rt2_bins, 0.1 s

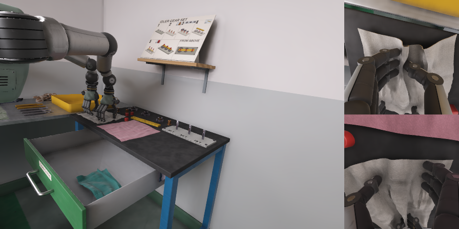R 609 34 810, -2 0 -100, -100 6 2, 77, tips 0 -48 145, 23 47 147, 0 46 146, -23 47 146. L 619 197 807, -2 1 -100, 100 -8 -2, 4, tips 0 10 143, 23 -12 145, 0 -11 146, -23 -12 145. Base. Camera -159 -790 1153, 87 43 -25, 47 -88 11

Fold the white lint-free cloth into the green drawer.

0 128 128 127 128 128 128 97 128 128 128 128 128 128 128 128 128 128 128 128 128 128 128 128 128 128 237 128 128 128 128 128 128 128 128 128 128 128 128 128 128 128
